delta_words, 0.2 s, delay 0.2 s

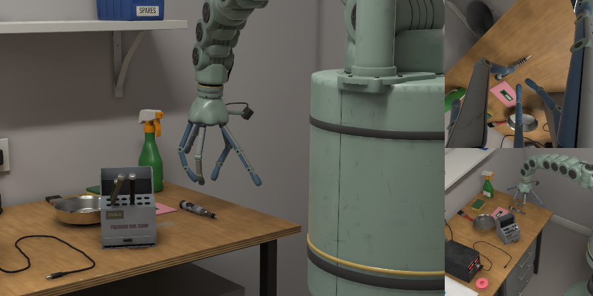R -43 395 1697, -7 99 9, -79 0 -62, 32, tips 0 -26 191, 138 -45 166, 12 17 191, -12 17 191, -138 -45 166. Camera 494, 0 19 98, 100 0 0

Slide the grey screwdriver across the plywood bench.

R right 2 down 36 away 11 tipaway 1 tipleft 1 close 2t500504500i500500500m501501500r499502500l500500500
